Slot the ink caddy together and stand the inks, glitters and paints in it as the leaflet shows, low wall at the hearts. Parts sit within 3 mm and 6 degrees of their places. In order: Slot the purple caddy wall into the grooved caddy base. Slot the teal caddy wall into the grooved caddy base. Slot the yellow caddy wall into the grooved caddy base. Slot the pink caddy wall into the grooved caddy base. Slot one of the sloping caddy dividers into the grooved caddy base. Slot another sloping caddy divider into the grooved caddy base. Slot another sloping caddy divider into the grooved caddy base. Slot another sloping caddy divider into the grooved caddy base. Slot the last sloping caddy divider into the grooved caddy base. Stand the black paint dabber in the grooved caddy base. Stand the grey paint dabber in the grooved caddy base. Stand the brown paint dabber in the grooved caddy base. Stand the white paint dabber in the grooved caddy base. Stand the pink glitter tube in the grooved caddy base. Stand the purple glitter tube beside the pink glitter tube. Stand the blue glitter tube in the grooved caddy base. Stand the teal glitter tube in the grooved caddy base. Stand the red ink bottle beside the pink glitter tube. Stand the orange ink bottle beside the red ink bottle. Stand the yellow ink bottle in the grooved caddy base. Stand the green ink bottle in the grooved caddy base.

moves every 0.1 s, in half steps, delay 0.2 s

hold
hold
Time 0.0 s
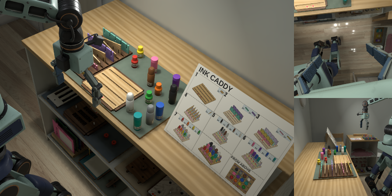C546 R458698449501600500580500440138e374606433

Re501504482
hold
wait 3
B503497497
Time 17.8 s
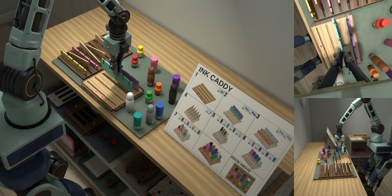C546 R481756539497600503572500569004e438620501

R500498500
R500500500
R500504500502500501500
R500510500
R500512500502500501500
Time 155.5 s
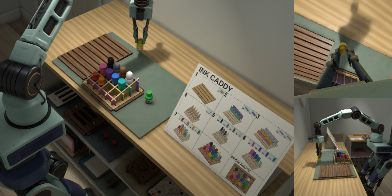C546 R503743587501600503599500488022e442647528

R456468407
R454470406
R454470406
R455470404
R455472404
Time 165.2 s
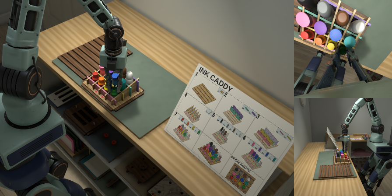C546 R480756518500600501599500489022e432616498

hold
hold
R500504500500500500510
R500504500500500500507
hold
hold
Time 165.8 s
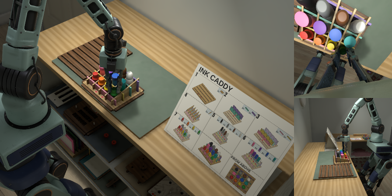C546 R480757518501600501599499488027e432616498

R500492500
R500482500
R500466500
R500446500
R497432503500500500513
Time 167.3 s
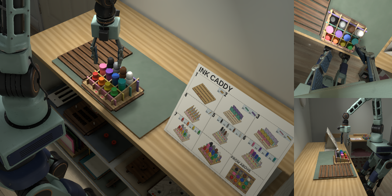C546 R474729527501600502599499489080e420606480

hold
hold
hold
hold
hold
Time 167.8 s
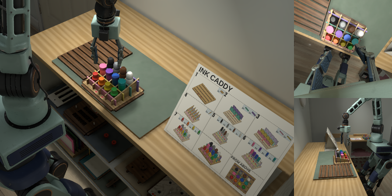C546 R473729527501600502599499489080e420606480

hold
hold
hold
hold
hold
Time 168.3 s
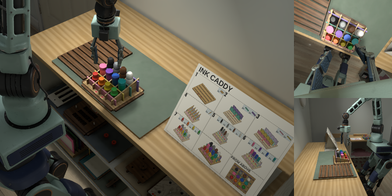C546 R474729527501600502599499489080e420606480

done
